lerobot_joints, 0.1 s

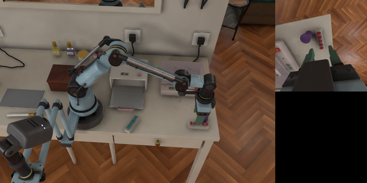R joints 3 42 113 0 90 -4, 494 -29 834, -1 0 -100, 0 -100 0, 50. Camera 278 -669 1736, -4 64 -77, 100 7 0
{"j1.pos": 3.5, "j2.pos": 41.8, "j3.pos": 113.2, "j4.pos": 0.2, "j5.pos": 90.3, "j6.pos": -3.7, "grip.pos": 53}

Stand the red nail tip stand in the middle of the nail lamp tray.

{"j1.pos": 3.5, "j2.pos": 42.4, "j3.pos": 112.7, "j4.pos": 0.2, "j5.pos": 89.9, "j6.pos": -3.7, "grip.pos": 53}
